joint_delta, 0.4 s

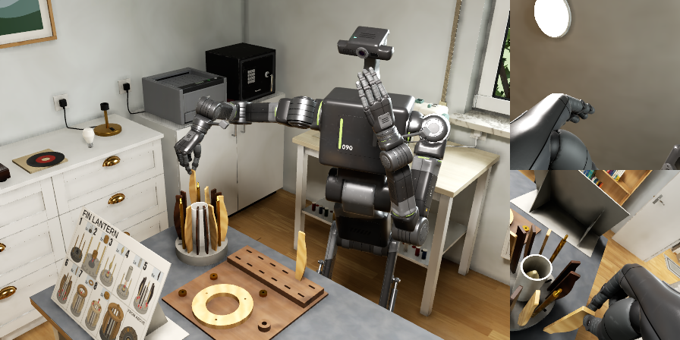R joints 123 119 -103 124 69 -78 28, 276 -537 1096, 1 1 -100, 92 -39 0, 0, tips 15 37 124, 17 53 125, 6 45 63, -10 43 56, -22 42 51. L joints 29 -2 -18 136 -60 25 -168, 219 38 1453, -58 -62 53, -64 -4 -76, 96, tips 15 12 123, 21 -106 124, 4 -106 125, -13 -107 122, -28 -104 102. Torso joints 381. Base. Camera 1668 295 1885, -83 -35 -44, -39 92 0

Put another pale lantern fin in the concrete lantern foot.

R481380426505379472782500t502510497i501490497m500500500r500499500l500500500 L497500501501501502499500 T501 B500500500
